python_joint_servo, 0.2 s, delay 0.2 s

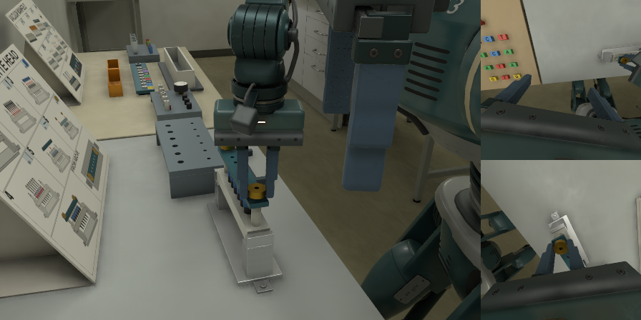R joints 132 -15 -124 94 -40 52 163, 341 106 146, 0 0 -100, 100 8 0, 24. L joints 19 119 11 122 131 -99 33, 273 351 341, 0 0 -100, 0 -100 0, 110. Torso joints 410. Base. Camera 325 633 458, 7 -89 -46, -100 -7 0
right.servo_j([2.311, -0.262, -2.172, 1.648, -0.701, 0.915, 2.848])
right.gripper.move(0.024)
left.servo_j([0.338, 2.080, 0.186, 2.122, 2.280, -1.736, 0.575])
left.gripper.move(0.110)
torso.move(0.410)
base.move(0.000, 0.000, 0.000)

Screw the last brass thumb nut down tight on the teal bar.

right.servo_j([2.312, -0.265, -2.167, 1.640, -0.698, 0.922, 2.847])
right.gripper.move(0.039)
left.servo_j([0.339, 2.080, 0.185, 2.123, 2.279, -1.736, 0.575])
